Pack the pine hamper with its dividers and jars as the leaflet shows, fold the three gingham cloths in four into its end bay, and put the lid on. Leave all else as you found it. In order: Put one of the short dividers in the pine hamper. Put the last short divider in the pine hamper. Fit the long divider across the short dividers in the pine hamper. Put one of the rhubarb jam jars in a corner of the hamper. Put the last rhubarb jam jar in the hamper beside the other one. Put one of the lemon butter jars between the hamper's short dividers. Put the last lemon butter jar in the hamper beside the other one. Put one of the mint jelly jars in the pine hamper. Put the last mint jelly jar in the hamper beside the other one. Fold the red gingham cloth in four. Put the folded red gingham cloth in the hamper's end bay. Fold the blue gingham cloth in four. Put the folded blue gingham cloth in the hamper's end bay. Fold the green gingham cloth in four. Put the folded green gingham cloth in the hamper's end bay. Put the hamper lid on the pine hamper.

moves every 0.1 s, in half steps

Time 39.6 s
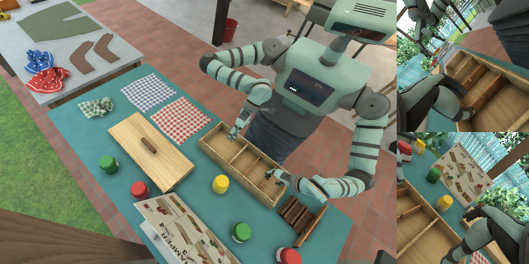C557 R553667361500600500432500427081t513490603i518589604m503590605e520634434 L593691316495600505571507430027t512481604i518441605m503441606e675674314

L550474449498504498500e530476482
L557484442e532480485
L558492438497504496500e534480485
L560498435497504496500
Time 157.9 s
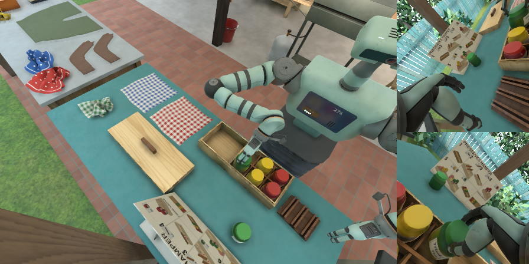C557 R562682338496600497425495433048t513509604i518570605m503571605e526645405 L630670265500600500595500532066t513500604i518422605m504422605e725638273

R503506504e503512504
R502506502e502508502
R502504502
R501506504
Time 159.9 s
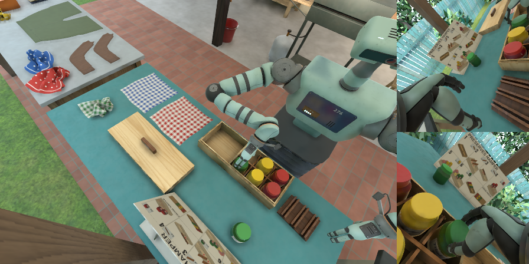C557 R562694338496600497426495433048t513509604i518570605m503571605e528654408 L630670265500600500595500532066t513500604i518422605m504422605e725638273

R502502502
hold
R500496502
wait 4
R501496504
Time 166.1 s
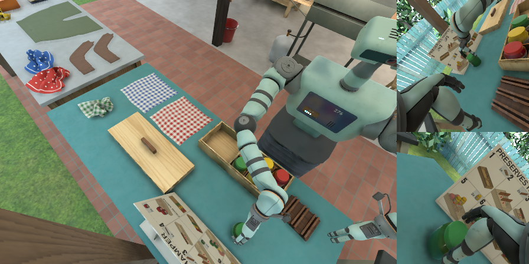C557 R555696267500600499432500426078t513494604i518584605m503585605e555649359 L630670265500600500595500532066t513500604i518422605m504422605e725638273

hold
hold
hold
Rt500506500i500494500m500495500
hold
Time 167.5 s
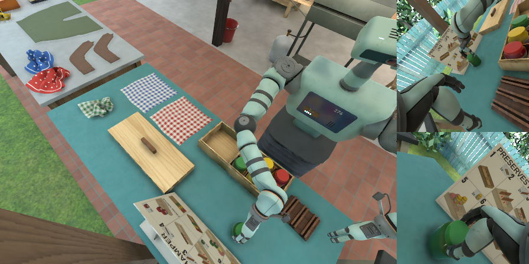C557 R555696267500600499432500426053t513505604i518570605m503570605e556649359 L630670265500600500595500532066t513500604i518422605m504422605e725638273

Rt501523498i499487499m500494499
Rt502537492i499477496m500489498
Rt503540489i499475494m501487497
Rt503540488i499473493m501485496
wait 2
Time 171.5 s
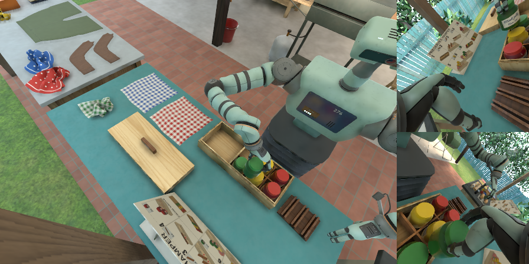C557 R568669327500600499581499441048t513508605i519568605m503570605e526646405 L630670265500600500595500532066t513500604i518422605m504422605e725638273

R514494541502462500500
R514494541500462498500
R512494541500464498500
R512494543502464500500
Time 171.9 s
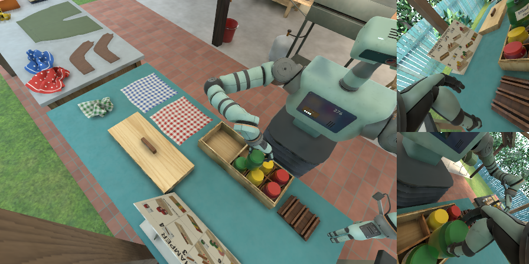C557 R571668336501600499594499465048t513508605i519568605m503570605e526646407 L630670265500600500595500532066t513500604i518422605m504422605e725638273

R514494543502464500500
R514494541500464500500
R512494541500464500500e502502500
R514494541502464500500e502502498
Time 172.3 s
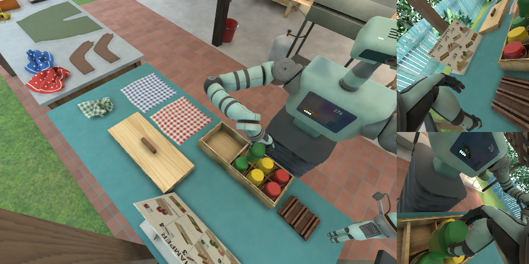C557 R573668345500600500600500492048t513508605i519568605m503570605e525645409 L630670265500600500595500532066t513500604i518422605m504422605e725638273

R513498539502466500500e500498498
R511502535502468500500e498496500
R508506527500476498500
R507512519500484500500
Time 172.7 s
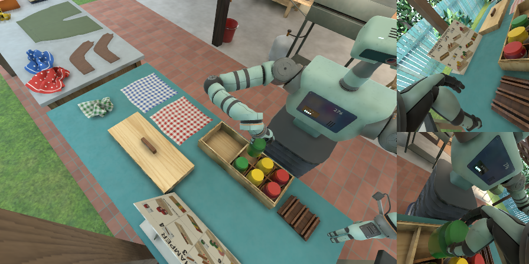C557 R575669351500600500599500513048t513508605i519568605m503570605e525645409 L630670265500600500595500532066t513500604i518422605m504422605e725638273

R504518512
R503522506500496500500
R502522502
R500520502500500500500
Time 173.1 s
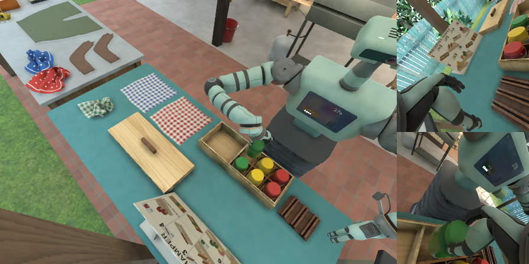C557 R576675353500600500598500519048t513508605i519568605m503570605e526649410 L630670265500600500595500532066t513500604i518422605m504422605e725638273

R500512502
R500504502
R502500502
hold
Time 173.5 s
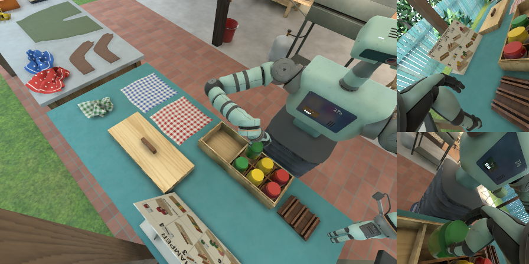C557 R576677353500600500598500518048t513508605i519568605m503570605e527650410 L630670265500600500595500532066t513500604i518422605m504422605e725638273

hold
hold
R501496504
R501498504
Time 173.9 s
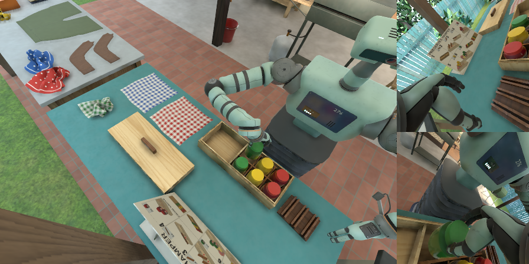C557 R576678353500600500598500518048t513508605i519568605m503570605e527650410 L630670265500600500595500532066t513500604i518422605m504422605e725638273

R501500504
R502504502
R502506502
R502506502
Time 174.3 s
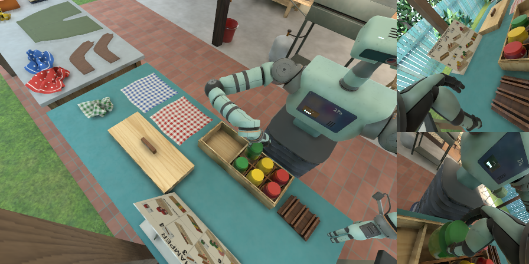C557 R576679353500600500598499519048t513508605i519568605m503570605e527652411 L630670265500600500595500532066t513500604i518422605m504422605e725638273

R503506504
R501506504
R500506502
R500504502
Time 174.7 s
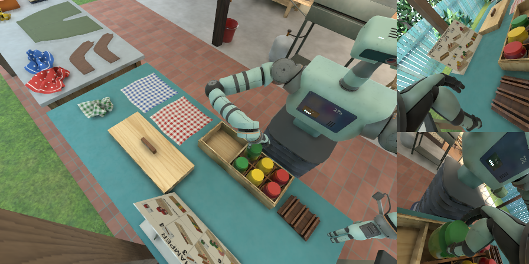C557 R576682353501600500598499518048t513508605i519568605m503570605e528653411 L630670265500600500595500532066t513500604i518422605m504422605e725638273

R500504502
R500506502
R502506502
R502506502
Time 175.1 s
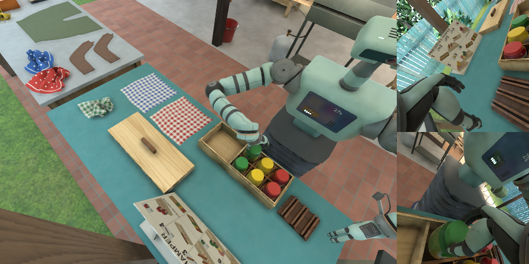C557 R576684353501600500598499519048t513508605i519568605m503570605e528655411 L630670265500600500595500532066t513500604i518422605m504422605e725638273

R500506502
R500506502
R501506504
R501504504
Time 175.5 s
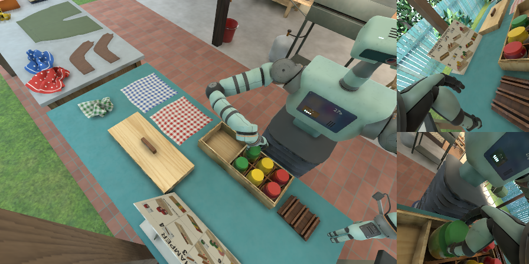C557 R576686353500600500598499518048t513508605i519568605m503570605e529656412 L630670265500600500595500532066t513500604i518422605m504422605e725638273

R502504502
R502506502
R500506502
R500506502
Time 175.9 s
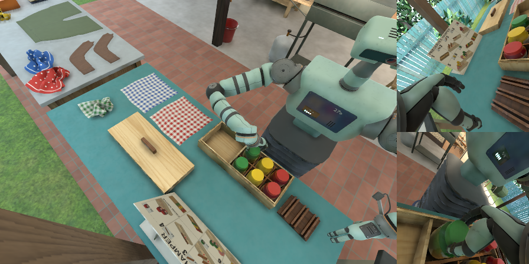C557 R576689353500600500598499518048t513508605i519568605m503570605e529658412 L630670265500600500595500532066t513500604i518422605m504422605e725638273

R500506502
R500506502
R500506502
R503506504
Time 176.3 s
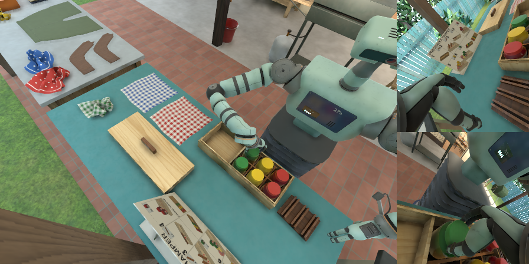C557 R576691353500600500598499518048t513508605i519568605m503570605e530659413 L630670265500600500595500532066t513500604i518422605m504422605e725638273

R503506504
R500504502
R500504502
R500506502
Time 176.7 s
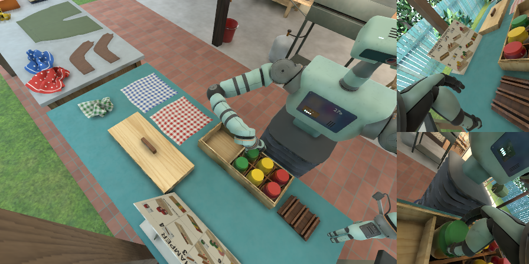C557 R576693353501600500598499518048t513508605i519568605m503570605e531660413 L630670265500600500595500532066t513500604i518422605m504422605e725638273

R500506502
R502502502
R500500502
R500500502
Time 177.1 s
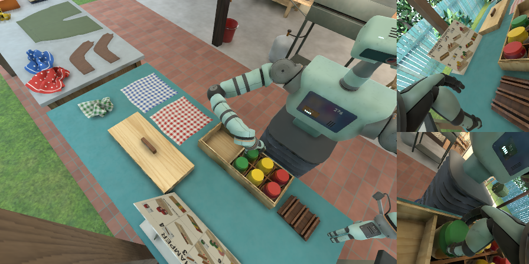C557 R576694353500600500598500518048t513508605i519568605m503570605e531661413 L630670265500600500595500532066t513500604i518422605m504422605e725638273

R500496502
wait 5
Rt504539489i498474494m501486498
R500498502t502519497i499487498m501493499
Rt500499500i501500500m500499500
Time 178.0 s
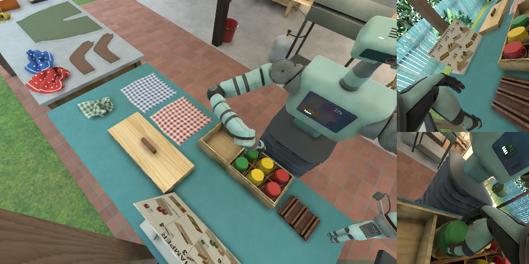C557 R576694353500600500598500518049t513508605i518569605m503570606e531661413 L630670265500600500595500532066t513500604i518422605m504422605e725638273

Ri501501500m500501500
Rt500499500i500501500m500502500
Rt500499500i500502500m500502500
Rt500498500i500503500m500503500
Rt500492499i499509500m500508500
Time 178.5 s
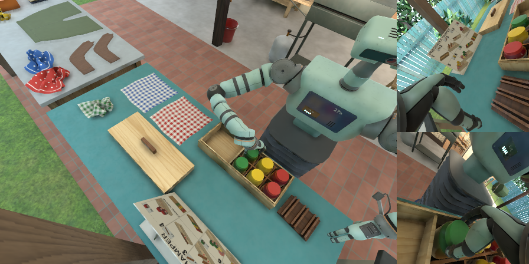C557 R576694353500600500598500518057t513504605i519573605m503574606e531661413 L630670265500600500595500532066t513500604i518422605m504422605e725638273

Rt499494500
Rt499497500i499503500m500504500
Rm500499500
Rt500502500
Ri500499500
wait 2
Lt500498500i500501500
R500494502 L498498502t500493500i500507500m500506500
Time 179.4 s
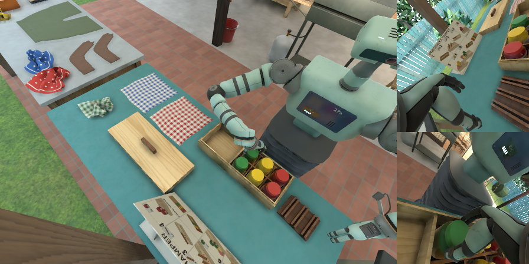C557 R576694353500600500598500518064t513501604i518577605m503578606e531661413 L630670265500600500595500532065t513500604i518422605m504422605e725638273

R500486502 L494498503500498500500t500488500i500512500m500512500
R500476502 L488498502t500487500i500512500m500512500
R500470502 L484498500500496500500t500488500i500511500m500512500
R498464498500504500500 L480500501500494500500t500496500i499503500m500501500
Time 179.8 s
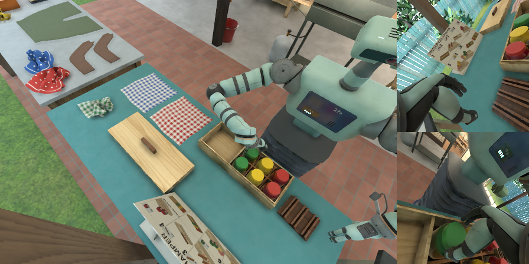C557 R576690353500600500598500518064t513501604i518577605m503578606e530658413 L628671265500600501594499533039t513486604i518436605m504435605e722639272

R495460497500510500500t500503500i500498500m500498500 L476502503498494500500t501485497i499510498m500505498
R491462491500516500500t500508500i500492500m500492500 L476502501498494502500t500499500i500503500m500503500
R486466486500522500500t500512500i500488500m500488500 L476500501500494502500t500495499i500505499m500504499
R481472480500528500500t500512500i500488500m500488500 L476500501500494500500t501485496i500511498m500507499
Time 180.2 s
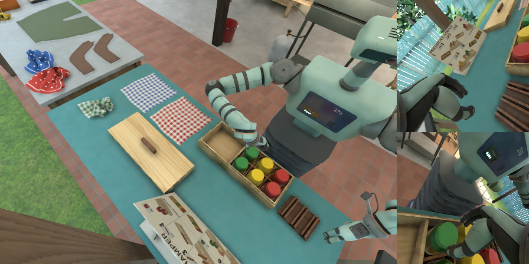C557 R574682351500600500600500507050t513508605i518570605m503571606e528653413 L622672264500600500593500538027t513480604i518442605m504439605e717642270

R479478479500532500500t500510500i500490500 L476500501t500499500i500501500m500501500
R477482479498534500500t500508499i500494499m500497499 L476502501498496502500t499506501i500495501
R479488479498534500500t500499500i500498500m500497500 L476502503498494502500
R481494478498534500500t500499500i500499500m500499500 L476500503500494500500
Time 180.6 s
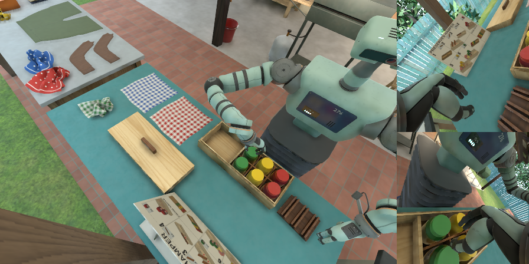C557 R569679345500600500598500482032t513518604i518561605m503563605e527651415 L617673264500600500591501541026t513479604i518441605m504441605e711645268

R479498479498534500500t501512498i500491499m500495499 L476500501500494500500t500502501
R479498479500534500500t500501500i500499500m500498500e503512508 L476500501498494500500
R479498479500536500500t500506499i500496499m500496499 L476500501498494502500
R481498478498536500500t499496501i500504501m500500501 L476502499500494502500
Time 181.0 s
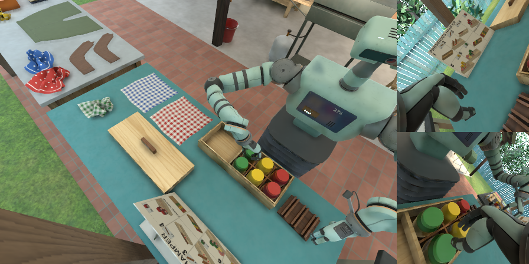C557 R564679340500600500590500456025t513521604i518557605m503560605e527653416 L611673264500600499589501545029t512481605i518440605m504440605e704647266

R481498478498534500500m500501500 L476502501500494500500
R481498478498534500500 L476502501498494500500
R481498478498536500500i500501500 L476500501498494502500
R479498479498536500500t500499500 L476500501500494502500
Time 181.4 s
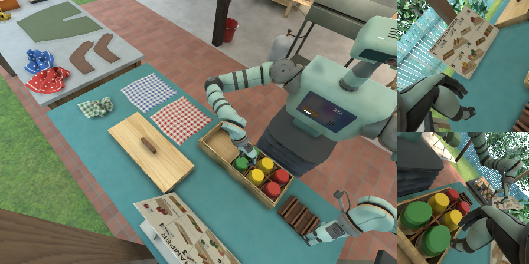C557 R560679335500600499575499434029t512519605i518560606m503560605e527653418 L605674264499600499587501549029t512481605i518440605m504440605e698649266

R481498478498534500500 L478500501500494500500
R481498476498534500500 L478502501500494500500
R481498476498534500500 L476502501
R481496478498536500500 L476500501498496500500
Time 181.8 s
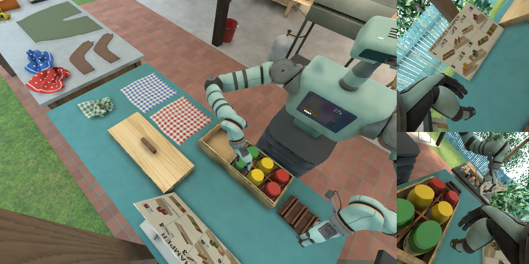C557 R555680329500600499555499417029t512518605i518560606m503560605e527653417 L600675263499600500585501553029t512481605i518440605m504440605e692650265

R481496478500536500500 L476500501498494500500
R481498478500534502500 L476500501500494502500
R481498478498534502500 L478502501500494502500
R481498478498536500500 L478502501498494502500
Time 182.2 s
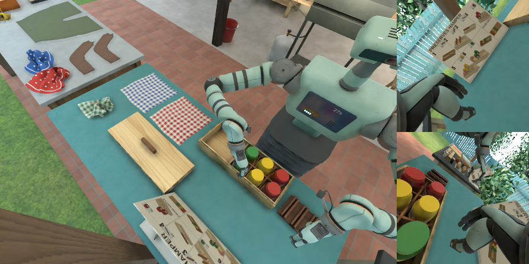C557 R551680324500600499531499405029t512518605i518560606m503560605e527652416 L594676263499600500582501557029t512481605i518440605m504440605e686651265

R481496476498536500500e504508483 L476500501498494500500
R481496476498534500500 L476500499500494500500
R481498478498534500500 L476502501500494500500
R481498478498536502500 L478502501498494502500
